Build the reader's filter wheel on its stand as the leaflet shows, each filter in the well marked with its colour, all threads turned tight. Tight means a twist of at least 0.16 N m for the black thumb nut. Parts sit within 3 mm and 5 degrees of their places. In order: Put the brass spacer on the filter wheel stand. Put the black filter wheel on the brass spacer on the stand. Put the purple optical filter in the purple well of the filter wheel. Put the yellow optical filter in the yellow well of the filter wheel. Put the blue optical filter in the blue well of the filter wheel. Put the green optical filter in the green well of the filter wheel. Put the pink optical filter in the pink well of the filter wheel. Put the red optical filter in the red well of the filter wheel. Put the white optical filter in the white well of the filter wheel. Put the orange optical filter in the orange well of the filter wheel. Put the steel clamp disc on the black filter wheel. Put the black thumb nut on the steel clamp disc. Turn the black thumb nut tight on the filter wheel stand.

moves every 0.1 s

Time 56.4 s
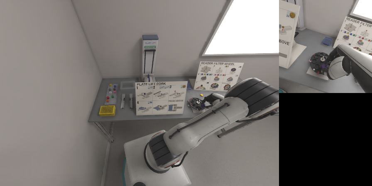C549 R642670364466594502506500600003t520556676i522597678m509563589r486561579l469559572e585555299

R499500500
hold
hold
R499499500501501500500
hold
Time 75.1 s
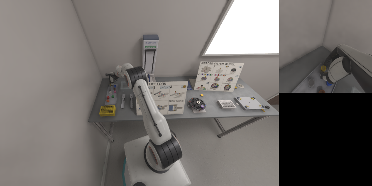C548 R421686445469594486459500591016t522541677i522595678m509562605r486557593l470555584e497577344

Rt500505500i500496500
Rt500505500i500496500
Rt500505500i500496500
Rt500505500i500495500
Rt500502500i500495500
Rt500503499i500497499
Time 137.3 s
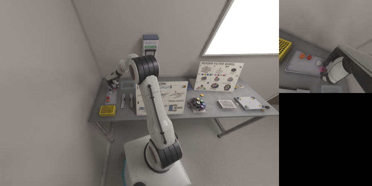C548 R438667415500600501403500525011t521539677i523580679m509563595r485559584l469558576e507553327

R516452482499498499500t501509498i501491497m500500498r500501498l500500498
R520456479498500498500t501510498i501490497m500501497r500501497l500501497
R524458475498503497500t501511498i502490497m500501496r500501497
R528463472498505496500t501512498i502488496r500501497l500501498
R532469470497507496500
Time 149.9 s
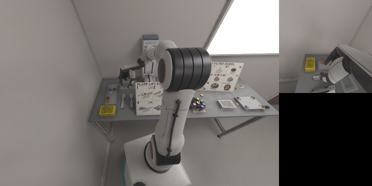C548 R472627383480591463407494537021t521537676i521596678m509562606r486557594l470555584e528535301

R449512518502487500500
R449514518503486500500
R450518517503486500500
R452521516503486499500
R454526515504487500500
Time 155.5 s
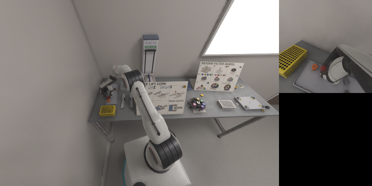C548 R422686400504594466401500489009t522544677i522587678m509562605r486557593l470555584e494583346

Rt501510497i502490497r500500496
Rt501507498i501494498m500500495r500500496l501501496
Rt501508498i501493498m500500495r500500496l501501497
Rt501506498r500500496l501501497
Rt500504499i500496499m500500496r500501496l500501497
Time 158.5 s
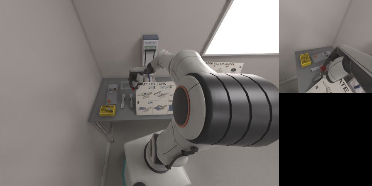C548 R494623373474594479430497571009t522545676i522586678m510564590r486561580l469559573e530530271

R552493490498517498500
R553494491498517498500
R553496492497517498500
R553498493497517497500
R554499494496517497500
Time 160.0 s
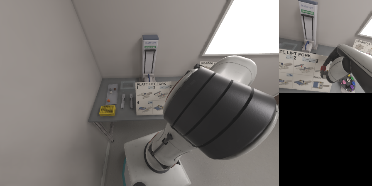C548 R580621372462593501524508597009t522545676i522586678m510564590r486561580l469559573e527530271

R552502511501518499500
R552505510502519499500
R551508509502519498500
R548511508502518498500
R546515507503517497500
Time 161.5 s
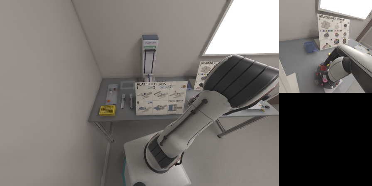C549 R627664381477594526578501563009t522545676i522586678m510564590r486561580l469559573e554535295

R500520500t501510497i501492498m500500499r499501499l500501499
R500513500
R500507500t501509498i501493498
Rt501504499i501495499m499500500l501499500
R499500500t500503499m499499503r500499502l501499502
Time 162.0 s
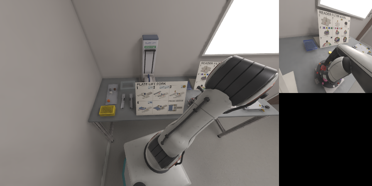C549 R627669381478594526578501563009t522546676i522587678m510564589r485561580l469560572e558537298

Ri500496499m500499504r500499503l501498503
Rm500499504r500499503l501499503
Rm500500503r500499502l501499502
hold
R499498499501500499500
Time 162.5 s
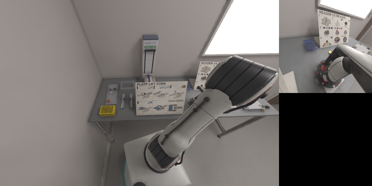C548 R630672381478594526577500564009t522545676i522587679m509563594r486559583l469558576e562540296

hold
hold
R499500500500500499500
hold
R498499500501500499500
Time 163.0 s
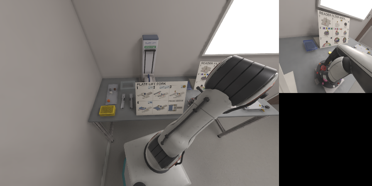C548 R630672380480594527577498564009t522545676i522587679m509563594r486559583l469558576e561539296

hold
hold
hold
R499499499501500499500
hold
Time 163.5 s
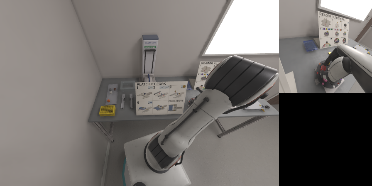C548 R629672380481594528577497564009t522545676i522587679m509563594r486559583l469558576e561539296

hold
R499500500
R499500500500500499500
hold
R498499499501500499500
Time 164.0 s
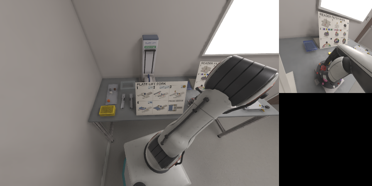C548 R630672380482594528577496564009t522545676i522587679m509563594r486559583l469558576e561539296

hold
hold
R499500500500500499500
hold
R499499499501500499500
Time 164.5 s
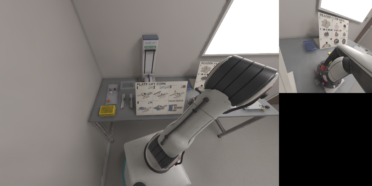C548 R629672380483594529577494563009t522545676i522587679m509563594r486559583l469558576e561539296

R499499499
hold
hold
R499500500500500499500
hold
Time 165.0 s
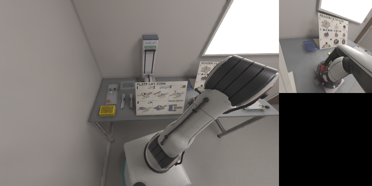C548 R629672380484594530577493563009t522545676i522587679m509563594r486559583l469558576e561539296

R498499499501500499500
R499499499
R499500499
hold
R499501500500500499500
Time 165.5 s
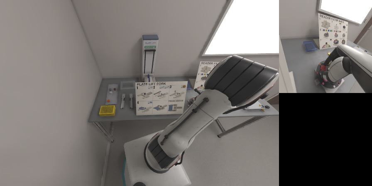C548 R629672380485594531577492563009t522545676i522587679m509563594r486559583l469558576e560539296

R499501500
R499501500
R499502499
R499503499
R499504500
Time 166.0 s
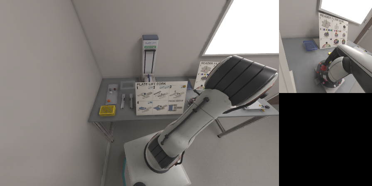C548 R629674380485594531577491563009t522545676i522587679m509563594r486559583l469558576e561539296

R499504500501500499500
R499504500
R500504500
R500504500
R499504499
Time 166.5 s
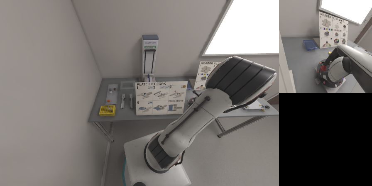C548 R629677380486594531577490563009t522545676i522587678m509563594r486559583l469558576e563540298

R499504499
Ri501495498r500500501l501500501
R499499500t500506499i501493498r500501500l501500500
Rm500500498r500501498l501501499
Rm500500497r500501497l500501498
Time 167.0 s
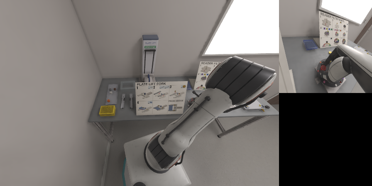C548 R629677380486594531577490563009t522545676i522586678m509563593r486560583l469558575e563541298

Rr500501497l500501498
hold
hold
Rt500504499i501496499
R500500500m500500501r500499501l501500501
Rm500500502r500499502l501499502
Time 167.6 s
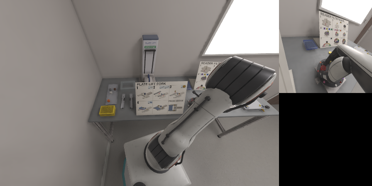C548 R629677380486594531577490563009t522545676i522586678m509563592r486560582l469559574e563541298

Rm500500503
R499500500
hold
R498501499i500496499r500500501l501500501
Rt500505499
R499500499t500506499i500495499
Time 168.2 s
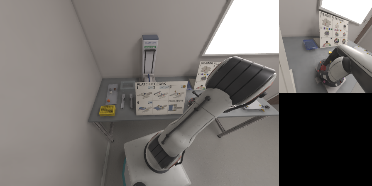C548 R629677380486594531577490563009t521545676i522587678m509563594r486560584l470558576e563541298

R500500500t500505499i500496499m500500499r500500499l500500499
Rt500504499
Rt501505499i501495499
R500500500t501506498i501494498
Rt501508498i501493498m500500498r499501498l500501499
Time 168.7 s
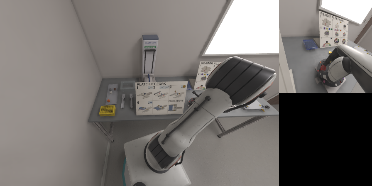C548 R629677380486594531577490563009t522545676i522586678m509563593r486560583l469558575e564541298

Ri501493498r499501497l500501498
R499500500t500506498i500496499m500501498
R499501500t500507498i500495499m500500499r500500499
Rt500508498i500494499
Rt500509498i501493498m500500499r500501499
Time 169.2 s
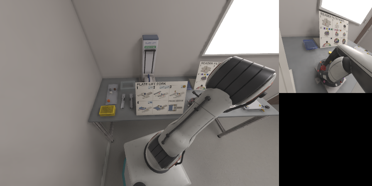C548 R629678380486594531577490563008t522545676i522586678m510563591r486560581l469559573e564541298

Rt500510498i501492498l501501499
Rt501510497m500501499
R499499500t501508498i501494498
Rt500503499i500498499l500499500
Rt500499500i500501500m500499501l500499501
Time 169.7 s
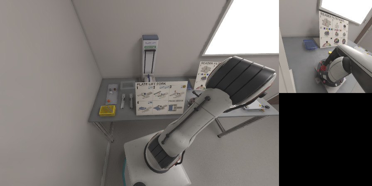C548 R629677380486594531577490563009t522545676i522586678m510564590r486561580l469559572e563541298

Rt500498500
Rt500498500i500502500
R500500500t500498500i499503500
Rt500495500i499507500m500500501r500499502l500500501
Rt500493500i499511500m499499507r500497505l500499502
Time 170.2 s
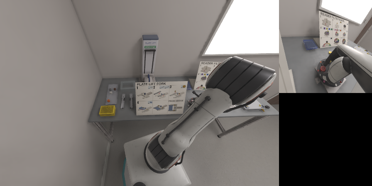C548 R629677380486594531577490563015t522540676i522589677m510563591r486560581l468559573e564541298

Ri499512500m499499506r500499504l501497508
Rt500498500i499510500r500498509l501499505
Rt500501500i500501500m500498506l501500503
Ri500497500m500498506r500498506l501500502
R499498500r500500503l501500502
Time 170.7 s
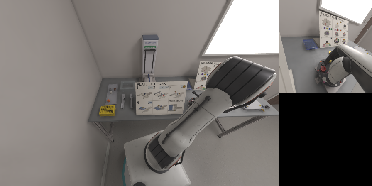C548 R629678380486594531577490563021t522537676i521598678m509560602r486557591l469557580e564541298

R499494500m500500503r500500503l500500502
R499490499m500501502r500500502l500500502
R499484499m500501502l500500502
R499480498l501500502
R498474498500499501500m500501502l501500502
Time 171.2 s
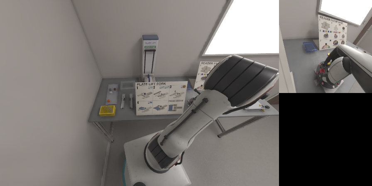C548 R629670380486594531577490563020t522537676i521597678m509561604r486557594l469557583e560538295

R498468497499498501500l501499501
R497465497499497501500
R495464496498497501500l500499501
R493464494497497501500
R490464494497496501500
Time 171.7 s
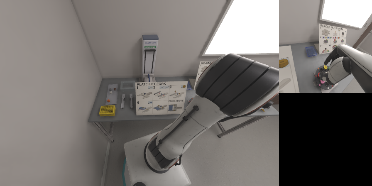C548 R627650378484595528574492567020t522537676i521597678m509561605r486557594l469555585e548533286

R486467493496495501500
R482470493494494501500
R477475492493493501500
R471481491492493501500
R462486489490492500500
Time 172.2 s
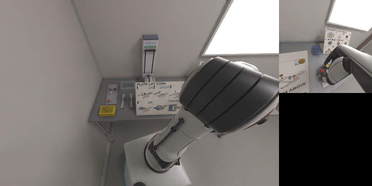C548 R616637374481597518567499575020t522537676i521597678m509561605r486557594l469555585e536531278

R455491488488491500500
R450496489488490500500
R447499489488491500500
R446500489489492500500
R446500490490493501500
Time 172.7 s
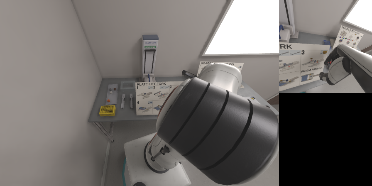C548 R587635366483598493554515583020t522537676i521597678m509561605r486557594l469555585e523531266

R446499491491493501500
R446499492492494500500
R445498493492495500500
R445498494493495500500
R445497496494495500500
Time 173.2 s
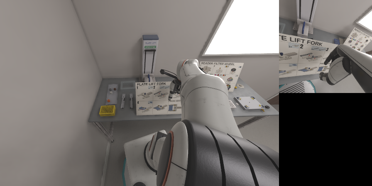C548 R557634361487597479546525585020t522537676i521597678m509561605r486557594l469555585e522534251

R444496497494496500500
R445495499495497499500
R447494501496497498500
R466496501
R486499500498499501500
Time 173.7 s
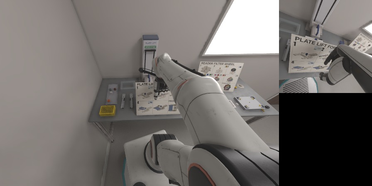C548 R534631361493596473544527586020t522537676i521597678m509561605r486557594l469555585e531534247

hold
hold
hold
hold
hold
R499500501
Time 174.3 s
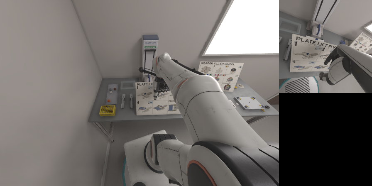C548 R533631360492596472543529585020t522537676i521597678m509561605r486557594l469555585e531534248

hold
hold
hold
R477496502499498498500
R454492504499497495500
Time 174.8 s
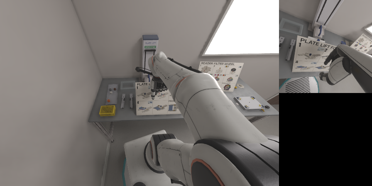C549 R524628361494596471543528586020t522537676i521597678m509561605r486557594l469555585e529532248

R445490506499497494500
R445490508500498494500
R445490510500498494500
R445491511500499495500
R446493513501500495500
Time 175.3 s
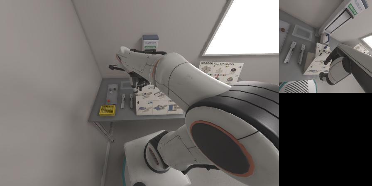C548 R497625366508596472543521587020t522537676i521597678m509561605r486557594l469555585e535531265

R447495514501500496500
R448498515502500497500
R448501516503501498500
R450505517503503500500
R452509519504504502500
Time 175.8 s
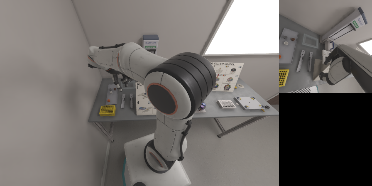C548 R469625375514596477547514587020t522537676i521597678m509561605r486557594l469555585e520531284

R453513522505504504500
R456515523506505505500
R459517524507507507500
R461518527509509508500
R464518530510510508500
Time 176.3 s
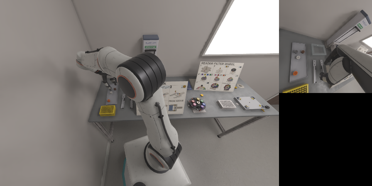C548 R445635390503599488558508581020t522537676i521597678m509561605r486557594l469555585e503538298

R467518532510510509500
R471520533511511509500
R475523532511511508500
R480528529510509506500
R485533524508507505500
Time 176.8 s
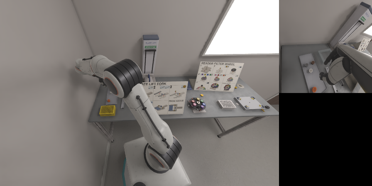C548 R430649408490599506571503570020t522537676i521597678m509561605r486557594l469555585e490549310

R488540519506506504500
R491544515505504502500
R494544511
R497543507503500501500
R499536505
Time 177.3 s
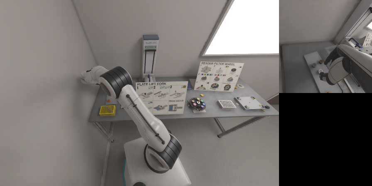C548 R425673414489599512575500567020t522537676i521597678m509561605r486557594l469555585e480561318

R500527502
R501518500
R502511500
R502505500
R501501499
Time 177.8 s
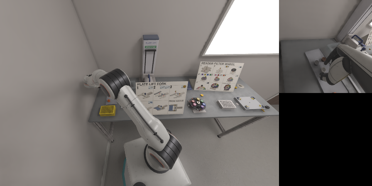C548 R425680415488598513575500567020t522537676i521597678m509561605r486557594l469555585e478566320

hold
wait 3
R502498499
hold
R502498500
hold
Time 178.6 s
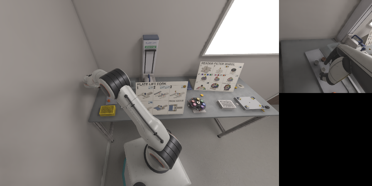C548 R425680415488598513574500567020t522537676i521597678m509561605r486557594l469555585e478565320

hold
hold
R503499498
R505500498
R506501498
R505502498
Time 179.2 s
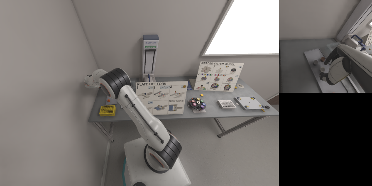C548 R427681414488598513574500567020t522537676i521597678m509561605r486557594l469555585e479564320

R503503499
R502504499
R502505499
R502504499
R502504500
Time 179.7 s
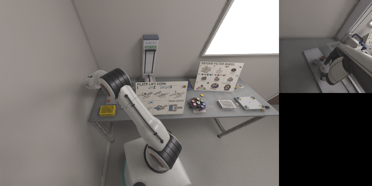C548 R427683414488598513575500567020t522537676i521597678m509561605r486557594l469555585e478565320

R501504500
R501504500
R501503499
R501501499
hold
